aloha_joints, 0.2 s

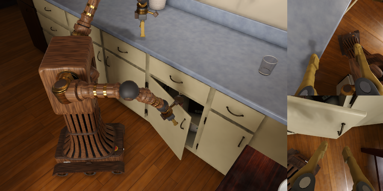R joints 105 13 25 77 -66 -13 28, 617 -163 640, 41 20 -89, 39 -92 -2, 44. L joints 156 30 40 90 -39 -88 34, 440 233 1054, 0 0 -100, 0 -100 0, 100. Torso joints 229. Camera 373 -1069 1787, 4 70 -71, 100 -5 1
[2.715, 0.524, 0.705, 1.563, -0.673, -1.544, 0.588, 1.00, 1.825, 0.231, 0.444, 1.336, -1.147, -0.221, 0.488, 0.44, 0.229]

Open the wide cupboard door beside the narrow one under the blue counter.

[2.714, 0.525, 0.704, 1.566, -0.674, -1.541, 0.589, 1.00, 1.670, 0.253, 0.512, 1.178, -1.172, -0.174, 0.370, 0.44, 0.231]
